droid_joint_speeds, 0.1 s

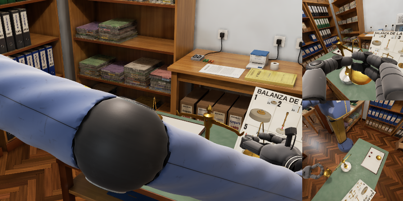R joints 75 90 -109 75 26 63 -169, 696 -768 1153, 63 76 -17, 72 -65 -23, 0, tips 0 -11 158, 15 7 160, -15 7 160. Torso joints 858. Base. Camera -165 -1076 1670, 71 57 -41, 63 -78 0

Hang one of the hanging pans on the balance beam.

[-0.44, -0.54, 0.06, -0.63, 0.92, 0.30, 0.59, 1.00, 0.000, 0.000, 0.000, 0.000, 0.000, 0.000, 0.000, 0.000, 0.000, 0.000, 0.000, 0.000, 0.00]
